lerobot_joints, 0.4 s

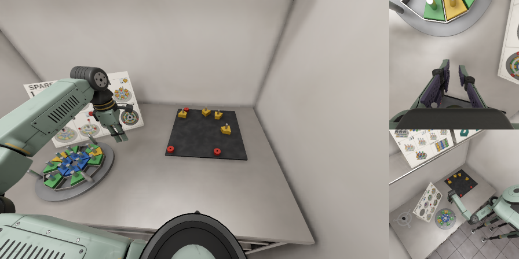R joints -86 104 79 96 75 99 62, 637 303 106, 0 1 -100, 96 27 1, 20. Torso joints 592. Base. Camera 239 -2 507, 73 -2 -68, -2 -100 0
{"j1.pos": -86.3, "j2.pos": 104.3, "j3.pos": 79.0, "j4.pos": 96.1, "j5.pos": 74.9, "j6.pos": 98.9, "j7.pos": 61.9, "grip.pos": 17, "t1.pos": 592.0, "forward.pos": 0.0, "left.pos": 0.0, "turn_left.pos": 0.0}

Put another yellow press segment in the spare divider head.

{"j1.pos": -78.9, "j2.pos": 105.4, "j3.pos": 78.3, "j4.pos": 102.5, "j5.pos": 72.1, "j6.pos": 97.4, "j7.pos": 51.5, "grip.pos": 17, "t1.pos": 592.0, "forward.pos": 0.0, "left.pos": 0.1, "turn_left.pos": 0.0}
